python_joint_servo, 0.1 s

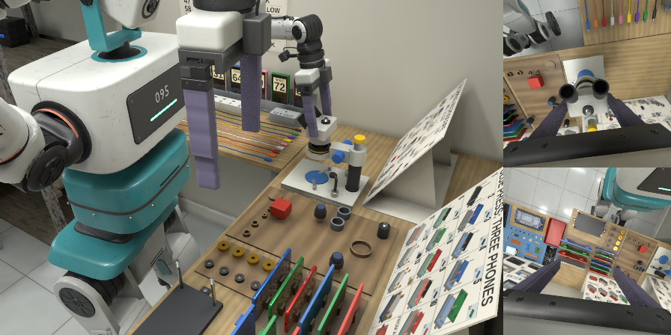R joints 157 35 -125 89 -39 103 -137, 384 -217 1256, 0 0 -100, 0 100 0, 128. L joints 79 85 -67 122 90 -89 25, 398 376 997, 22 -4 -97, 20 98 0, 92. Torso joints 369. Base. Camera 551 -603 1503, -29 78 -55, 94 33 -2
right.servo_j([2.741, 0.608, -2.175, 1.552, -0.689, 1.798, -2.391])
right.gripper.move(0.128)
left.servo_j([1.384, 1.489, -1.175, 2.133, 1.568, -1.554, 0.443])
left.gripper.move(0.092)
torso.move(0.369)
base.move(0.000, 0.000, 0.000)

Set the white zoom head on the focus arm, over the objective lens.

right.servo_j([2.742, 0.611, -2.176, 1.554, -0.690, 1.798, -2.391])
left.servo_j([1.379, 1.488, -1.177, 2.136, 1.563, -1.548, 0.447])
left.gripper.move(0.076)
